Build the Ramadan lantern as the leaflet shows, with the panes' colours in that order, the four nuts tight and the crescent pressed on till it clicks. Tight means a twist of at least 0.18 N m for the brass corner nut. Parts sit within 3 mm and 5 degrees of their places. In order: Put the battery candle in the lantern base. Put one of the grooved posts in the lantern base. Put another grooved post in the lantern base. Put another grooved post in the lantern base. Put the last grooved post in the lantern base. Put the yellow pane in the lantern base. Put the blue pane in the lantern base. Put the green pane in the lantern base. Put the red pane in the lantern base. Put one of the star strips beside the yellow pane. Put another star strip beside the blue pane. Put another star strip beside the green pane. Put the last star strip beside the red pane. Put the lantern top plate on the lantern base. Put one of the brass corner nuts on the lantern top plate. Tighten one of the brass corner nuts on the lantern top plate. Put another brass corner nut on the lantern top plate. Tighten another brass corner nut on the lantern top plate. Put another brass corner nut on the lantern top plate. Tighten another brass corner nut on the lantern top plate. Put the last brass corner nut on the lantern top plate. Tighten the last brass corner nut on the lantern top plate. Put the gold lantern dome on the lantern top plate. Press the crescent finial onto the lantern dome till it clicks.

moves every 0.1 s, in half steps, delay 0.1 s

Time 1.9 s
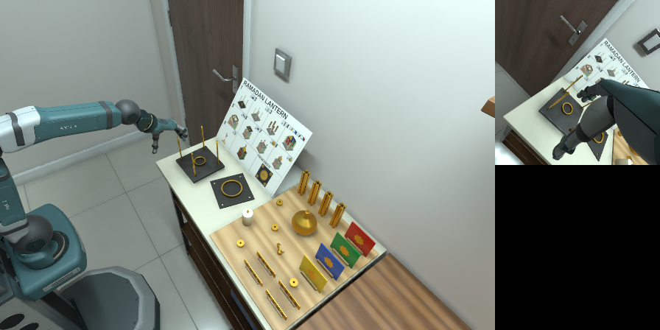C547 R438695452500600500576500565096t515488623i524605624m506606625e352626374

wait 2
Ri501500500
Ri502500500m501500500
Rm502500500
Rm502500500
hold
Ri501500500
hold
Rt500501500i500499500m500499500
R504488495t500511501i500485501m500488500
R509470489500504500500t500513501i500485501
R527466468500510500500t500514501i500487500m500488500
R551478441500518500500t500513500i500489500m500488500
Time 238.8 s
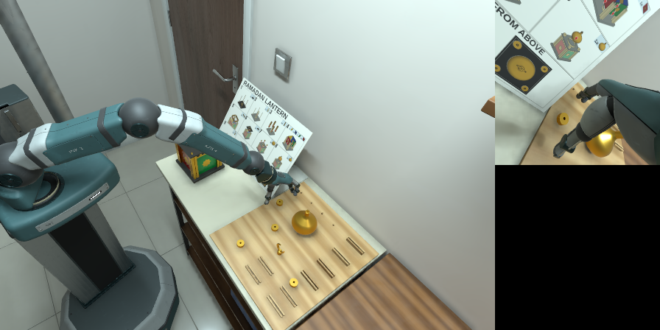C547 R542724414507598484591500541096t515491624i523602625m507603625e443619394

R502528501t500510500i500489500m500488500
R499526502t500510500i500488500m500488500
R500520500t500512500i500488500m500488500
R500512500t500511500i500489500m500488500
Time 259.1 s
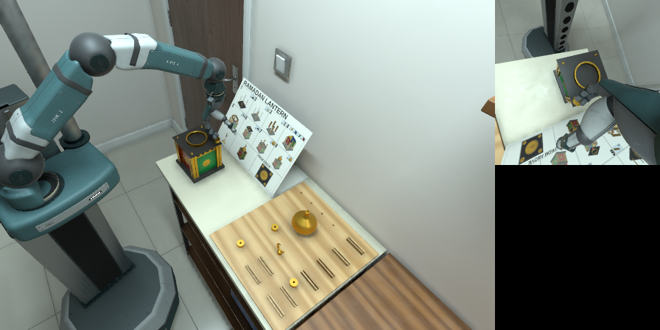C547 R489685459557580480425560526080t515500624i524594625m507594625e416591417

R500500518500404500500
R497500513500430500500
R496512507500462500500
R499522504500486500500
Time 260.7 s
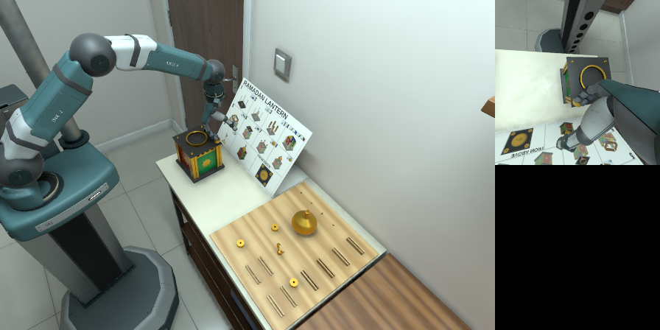C547 R489687459557580482424560524077t515499624i523589626m506593625e417592418

R487516481501624498500
R483516483500624500500i502514497m501505501
R481516486500624500500i502515497
R478516492500622500500i502515497
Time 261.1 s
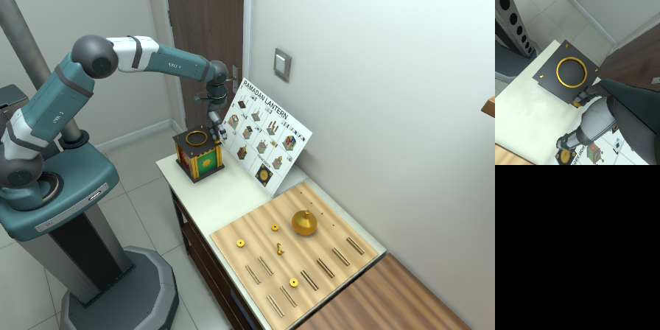C547 R484687455524580445468560573077t515499624i523590626m506593625e418592417

R476516498500622500500i502515497
R478516504500622503500i502516497m500505501
R479516509499624504500
R481516513499622504500i502517496
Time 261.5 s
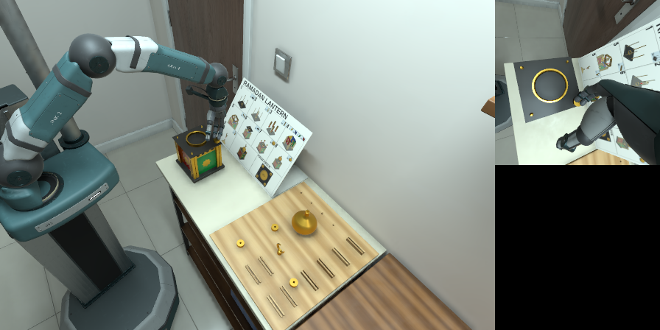C547 R478687454476581446534559573078t515499624i524591626m507593625e418590415

R486516517499620504500
R489516519499620504500i502517496
R493516523499620504500i501517496m499506500
R499516523499620504500
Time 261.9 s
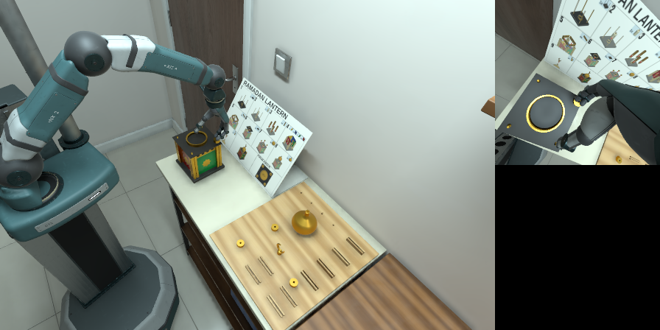C547 R474687459444581483577559524078t515499624i524592625m507593626e416588413

R503516524499618504500i502517496
R509516521499618504500
R513518519499618504500i502517497m500506500
R515518516499618504500i503517497
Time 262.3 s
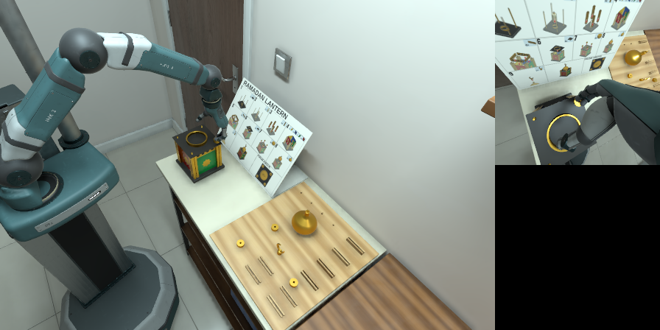C547 R474687466449580531570559461079t515499624i523593625m506594625e415587413

R518518513499618504500
R521520510499616504500m501505500
R522520506500618503500
R524520500500618503500i503518495m501504500
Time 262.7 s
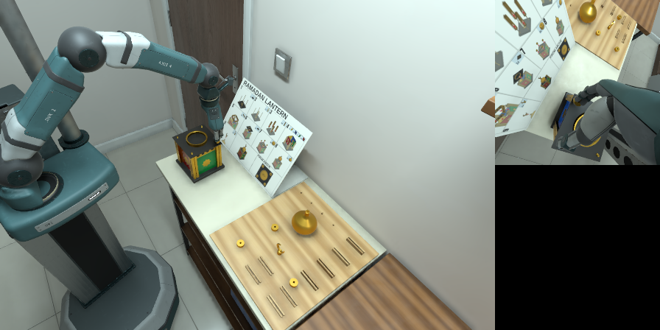C547 R480686469487580559519560423080t515499624i524593626m506595625e414587414

R522520496500616503500m500503500
R518520494499596502500
R514516493500570500500i502518495m500502500
R507502495500540500500
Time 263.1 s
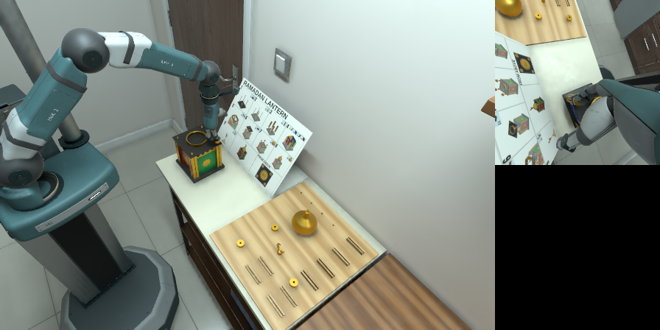C547 R486686469530580552460560431080t515499624i524594626m507596625e414588416

R503488497501514498500
R497488500501482498500m500499500
R492494503501454498500i501505498m500497500
R486498507501422498500i498489503
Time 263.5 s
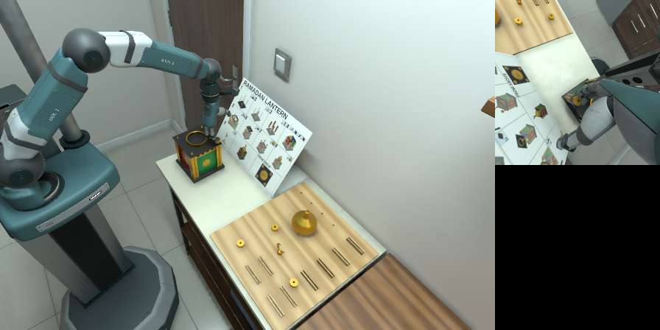C547 R486685468536580548452560436089t515500624i526610621m507597625e414588416

R481500507501398498500i498485504
R477500502500388500500i498487503
R477500499500386500500
R478502494500384500500i500497501
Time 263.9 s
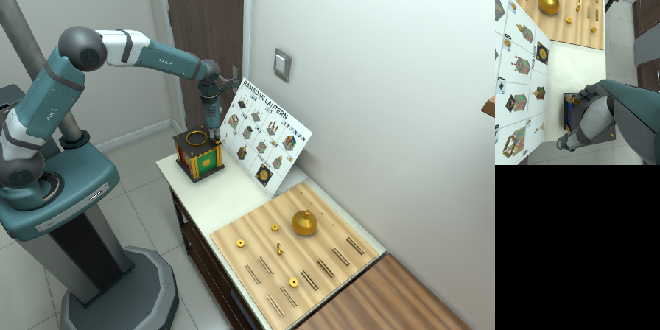C547 R482685470500580560500560420081t515500624i524597625m506594625e413586414

R479502490500384500500
R482500484500384500500
R483500483500386500500
R489500480500386500500
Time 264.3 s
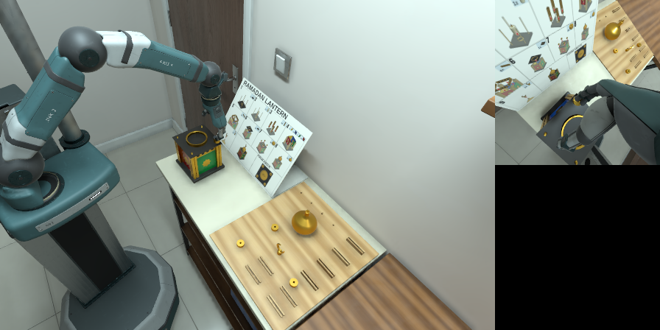C547 R476685467456580541559560446080t515500624i524594626m506594625e414586413

R493502478500384500500
R497502476500384500500
R501502477500384500500
R507500477500382500500
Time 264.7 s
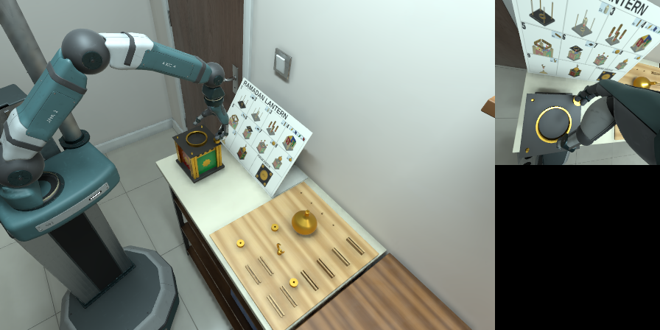C547 R473685461440580496580560505080t515500624i524594626m506594625e415587413

R513500479500382500500
R516500482500382500500
R517502486500382500500
R519500490500380500500
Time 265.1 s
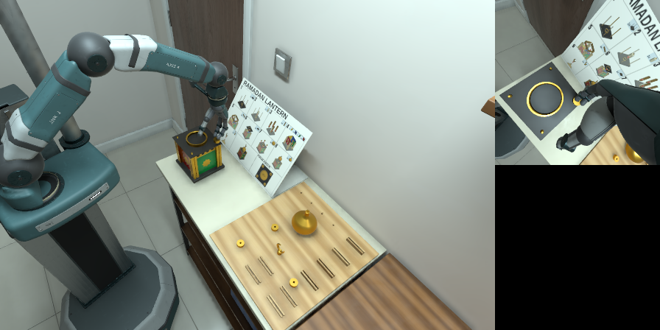C547 R476685455463580453550560563080t515500624i524594626m506594625e417590414

R521500494500380500500
R524500500500380500500
R523502504500380500500
R523502510500378500500
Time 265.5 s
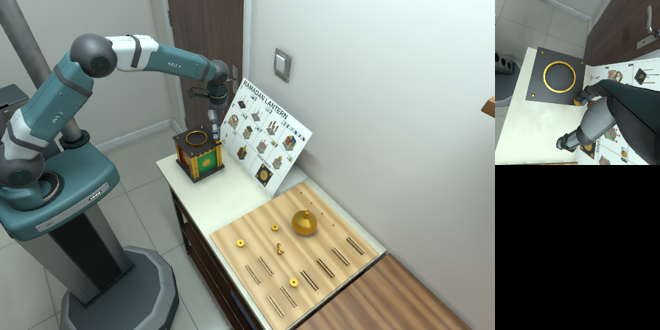C547 R483685454510580441487560579080t515500624i524594626m506594625e418591416

R519500514500380500500
R514500517500380500500
R511500520500380500500
R507500522500380500500
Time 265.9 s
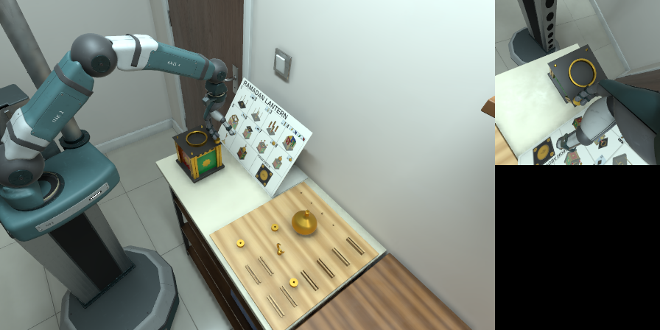C547 R488685457552580469432560542080t515500624i524594626m506594625e417591417

R503500521500384500500
R497500519500404500500
R497502513500430500500
R498512509500460500500
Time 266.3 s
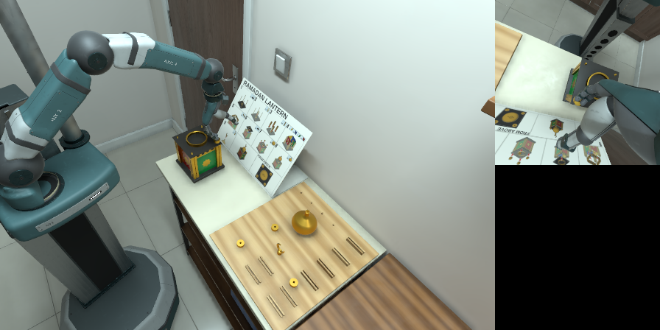C547 R489686463559580514422560481080t515500624i524594626m506594625e415590417

R500522503
R500518500
hold
Ri500506499
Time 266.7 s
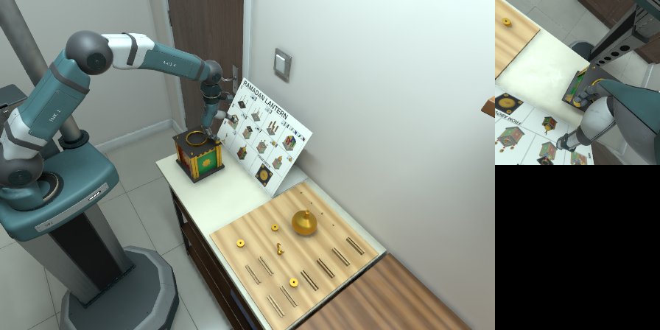C547 R488687465555580524427560467076t515500624i524589626m506592625e416590417

Ri500507499
R504514501501504498500i500508499m500503501
R505514497501524498500i500509499
R507514492501550498500i500510499m500504501
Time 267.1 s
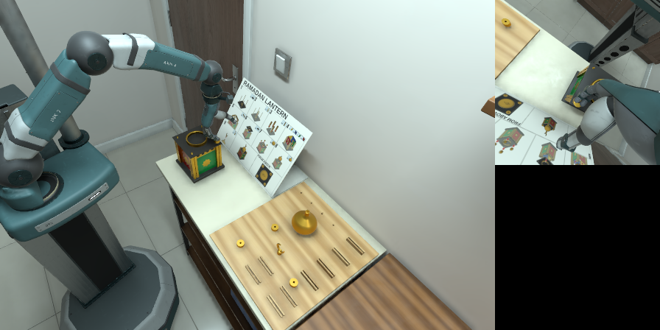C547 R488687464554580524426559468076t515499624i524589626m506592625e416590417

R506514487503582497500
R504514480503606497500i501511498m500505500
R498516477501620498500i501512498
R496516478501624498500i501512498
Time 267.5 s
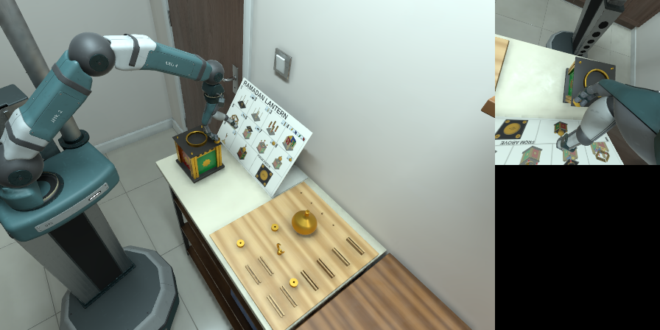C547 R489687461560580494420560507077t515499624i523590626m506592625e417591417

R490516478501624498500i501513498m500505501
R487514481501624498500i501514498m500506501
R483516486500624500500i501515498
R481516489500624500500
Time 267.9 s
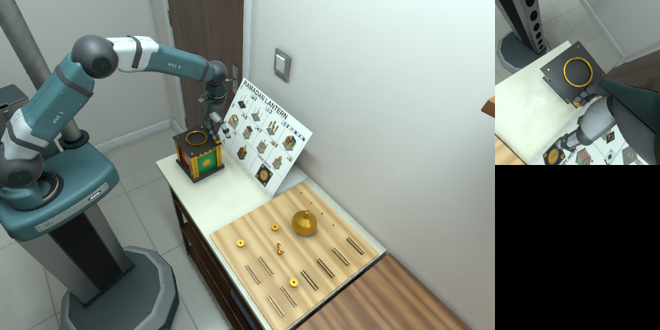C547 R486687455535580451453560565077t515499624i524590626m506593625e418592417

R478516494500622500500i501515497
R477518499500624500500i501516497
R478518504499624502500m500506500
R479516509500622503500i501517496
